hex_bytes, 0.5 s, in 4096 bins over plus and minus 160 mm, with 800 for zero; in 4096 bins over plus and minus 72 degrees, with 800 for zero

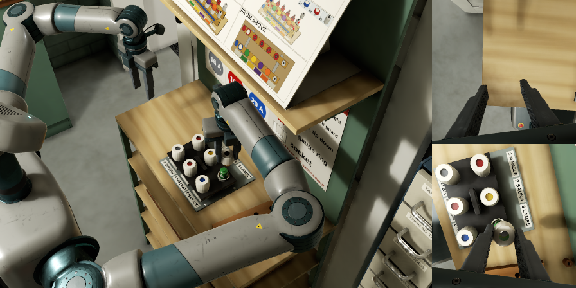R 23 1073 852, -1 99 14, 99 -1 16, 36. L -237 1086 1129, 0 100 0, 71 0 -71, 56. Base. Camera 1202, -1 77 64, 100 1 0

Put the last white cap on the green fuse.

7F57D280C7FD8087FECB78008008008008008008FE800800800
